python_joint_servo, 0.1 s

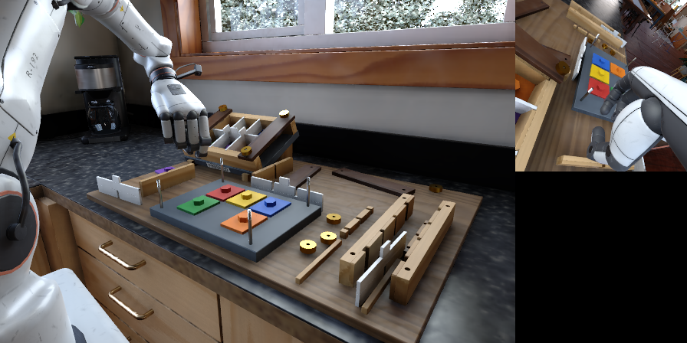R joints -44 37 72 -67 127 100, 525 309 94, 0 -2 -100, -16 -99 2, 14, tips 24 42 155, 25 91 157, 8 62 106, -14 57 94, -30 55 84. Torso joints 520. Base. Camera 76 -392 334, 65 68 -33, 72 -70 -3
arm.servo_j([-0.767, 0.647, 1.264, -1.177, 2.215, 1.740])
arm.gripper.move(0.014)
arm.move_thumb(0.024, 0.042, 0.155)
arm.move_index(0.025, 0.091, 0.157)
arm.move_middle(0.008, 0.062, 0.106)
arm.move_ring(-0.014, 0.057, 0.094)
arm.move_little(-0.030, 0.055, 0.084)
torso.move(0.520)
base.move(0.000, 0.000, 0.000)

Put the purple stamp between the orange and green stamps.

arm.servo_j([-0.854, 0.697, 1.197, -1.183, 2.125, 1.662])
arm.gripper.move(0.013)
arm.move_thumb(0.025, 0.042, 0.155)
arm.move_middle(0.009, 0.062, 0.105)
